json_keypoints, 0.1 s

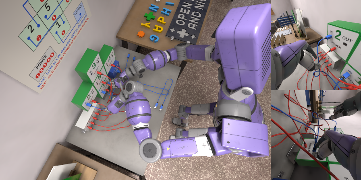R 663 -51 125, 82 0 -57, 13 97 19, 3, tips 14 34 124, 17 58 126, 7 45 63, -11 43 56. L 611 112 200, 42 -11 -90, -33 -94 -4, 12, tips 15 -27 124, 15 -66 125, 6 -43 74, -10 -40 66. Base. Camera 406 318 1094, 9 -35 -93, -97 -23 -1
{"right": {"points": [564.0, -50.4, 193.0, 661.3, -61.6, 122.8, 664.2, -39.6, 127.0], "thumb": [13.5, 33.9, 124.0], "index": [16.8, 58.1, 125.9], "middle": [6.6, 44.9, 62.8], "ring": [-10.8, 43.5, 55.9]}, "left": {"points": [560.0, 125.8, 308.0, 605.3, 97.1, 199.4, 616.0, 127.3, 200.6], "thumb": [15.1, -27.4, 124.3], "index": [15.4, -65.6, 124.9], "middle": [6.3, -43.3, 74.4], "ring": [-9.7, -40.1, 65.6]}, "base": [0.0, 0.0, 0.000]}

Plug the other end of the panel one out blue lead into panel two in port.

{"right": {"points": [566.1, -49.6, 193.2, 663.4, -59.2, 122.9, 666.0, -39.8, 126.8], "thumb": [16.3, 49.7, 118.5], "index": [18.6, 43.2, 120.4], "middle": [6.5, 44.9, 62.2], "ring": [-10.8, 43.5, 56.0]}, "left": {"points": [560.0, 125.8, 308.0, 605.3, 97.2, 199.4, 616.0, 127.3, 200.6], "thumb": [14.7, -26.6, 124.3], "index": [15.1, -65.8, 124.9], "middle": [6.3, -43.2, 74.4], "ring": [-9.7, -40.1, 65.7]}, "base": [0.1, 0.0, 0.000]}
